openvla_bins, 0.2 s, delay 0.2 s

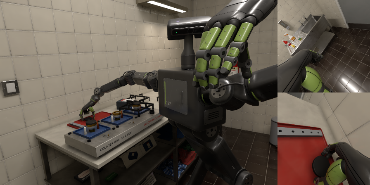R -391 200 1418, 7 97 22, -99 10 -12, 62, tips 15 8 124, 24 86 126, 6 84 125, -10 40 66, -21 39 60. L 148 -28 313, 6 98 21, 88 -15 44, 96, tips 15 12 123, 21 -106 124, 4 -106 125, -13 -107 122, -28 -104 102. Base. Camera 1350, -6 -98 -21

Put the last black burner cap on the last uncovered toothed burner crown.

128 128 128 128 128 128 108 128 125 128 128 126 128 129 131 128 128 128 128 128 128 128 128 128 128 128 128 128 255 128 128 128 128 128 128 128 128 128 128 128 128 128 128 128 128 128 128
